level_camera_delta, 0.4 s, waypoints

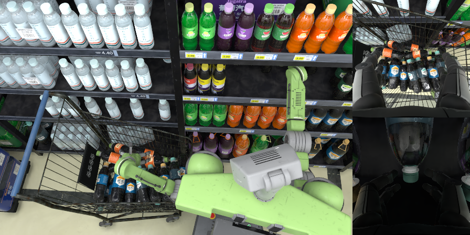R 503 1157 1060, 9 0 100, -100 0 9, 55, tips 18 -36 147, 18 36 147, -18 34 147, -18 -34 147. L -295 1479 564, -1 83 55, 100 6 -6, 126, tips 18 74 147, 18 -74 147, -18 -74 147, -18 74 147. Base. Camera 2432, -5 88 47, 100 5 0

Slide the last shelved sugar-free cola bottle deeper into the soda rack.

R500505475500499500499t500499500i500499500m500501500r500499500 L500500500 B500500500
